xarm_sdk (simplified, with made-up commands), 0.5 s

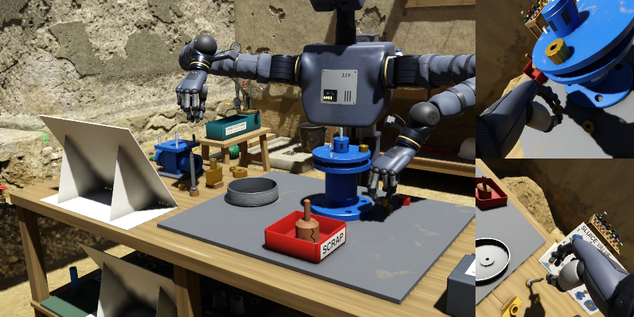R 542 -290 247, 0 0 -100, 100 9 0, 22, tips 15 29 124, 24 65 125, 6 65 125, -10 40 66, -22 39 60. L 547 257 73, 0 0 -100, -81 59 0, 16, tips 15 -32 124, 23 -64 125, 7 -63 125, -10 -41 58, -21 -41 52. Camera 1776 532 536, -84 -47 -27, -48 88 -5
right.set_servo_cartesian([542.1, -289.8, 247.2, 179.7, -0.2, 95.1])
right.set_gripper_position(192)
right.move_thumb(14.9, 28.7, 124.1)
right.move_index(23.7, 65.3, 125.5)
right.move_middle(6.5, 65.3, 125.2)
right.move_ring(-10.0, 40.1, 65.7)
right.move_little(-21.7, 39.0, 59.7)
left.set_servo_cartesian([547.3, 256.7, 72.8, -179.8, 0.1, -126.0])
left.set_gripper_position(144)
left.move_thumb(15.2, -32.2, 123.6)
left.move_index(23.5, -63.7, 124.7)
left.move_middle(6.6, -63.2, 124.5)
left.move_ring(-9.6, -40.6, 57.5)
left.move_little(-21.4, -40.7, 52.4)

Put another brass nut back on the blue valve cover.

right.set_servo_cartesian([541.8, -290.0, 247.3, 179.7, -0.2, 95.1])
right.set_gripper_position(195)
right.move_thumb(15.5, 28.1, 124.4)
right.move_index(23.7, 64.9, 125.8)
right.move_middle(6.5, 65.5, 125.2)
right.move_ring(-9.9, 40.2, 65.3)
right.move_little(-21.5, 39.0, 59.7)
left.set_servo_cartesian([549.8, 244.3, 187.4, -179.8, 0.1, -126.4])
left.set_gripper_position(7)
left.move_thumb(17.2, -47.2, 118.6)
left.move_index(22.5, -55.7, 122.7)
left.move_middle(6.3, -56.8, 121.7)
left.move_ring(-10.1, -43.1, 55.6)
left.move_little(-21.3, -41.3, 50.9)
